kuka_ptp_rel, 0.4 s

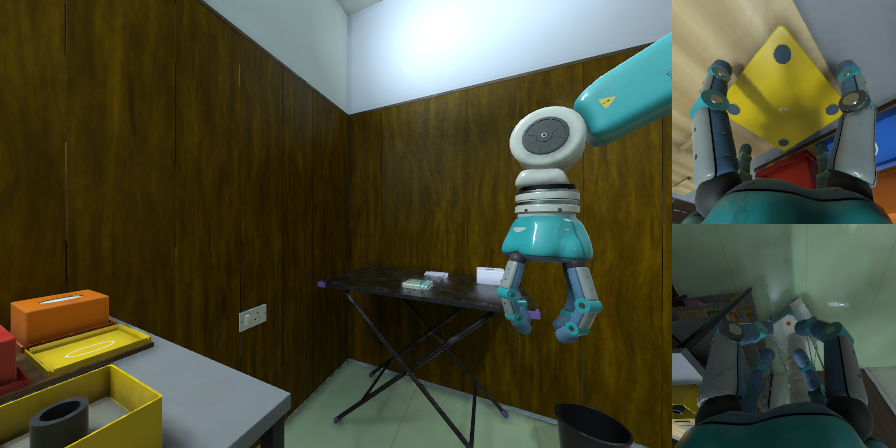R joints 116 60 -118 101 -61 62 39, 475 -245 123, -2 4 -100, -99 -15 1, 36, tips 0 -25 123, 25 0 123, 0 25 123, -25 0 123. L joints 82 90 -112 60 -57 66 43, 410 690 45, 1 -1 -100, 40 92 0, 126, tips 0 73 123, 73 0 123, 0 -73 123, -73 0 123. Torso joints 377. Base. Head 0 0. Camera 168 0 241, 100 0 0, 0 -100 0

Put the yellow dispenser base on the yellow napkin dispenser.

R: GRIP(36.0)
L: PTP_REL {A1 -2.23, A2 -1.10, A3 0.01, A4 -0.50, A5 0.69, A6 -1.89, A7 -0.31}
L: GRIP(125.7)
